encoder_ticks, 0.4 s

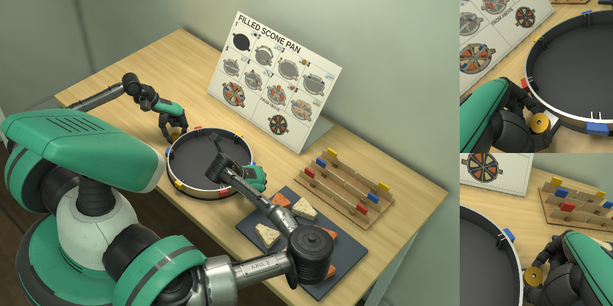R joints 95 32 -97 117 45 -88 120, 494 -23 889, 11 21 -97, 88 -47 0, 15, tips 14 26 124, 15 68 126, 7 44 63, -9 41 57, -22 41 51. L joints 20 63 -6 111 81 -68 -1, 480 282 887, -12 -22 -97, -89 45 1, 15, tips 17 -25 125, 16 -68 125, 6 -43 65, -9 -40 58, -22 -40 53. Torso joints 219. Base. Camera -170 -585 2002, 48 46 -75, 70 -71 1
3134,2412,944,3375,2556,1041,3418,15,14,26,124,15,68,126,7,44,63,-9,41,57,-22,41,51,2271,2759,1976,3310,2972,1269,2042,15,17,-25,125,16,-68,125,6,-43,65,-9,-40,58,-22,-40,53,219,0,0,2048

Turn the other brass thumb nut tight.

3185,2563,891,3356,2730,1489,2810,18,14,25,124,15,70,126,7,43,63,-10,41,57,-22,40,51,2177,2702,2003,3511,2498,1162,2726,19,17,-23,125,15,-71,125,6,-43,65,-9,-40,59,-21,-40,53,221,0,0,2048
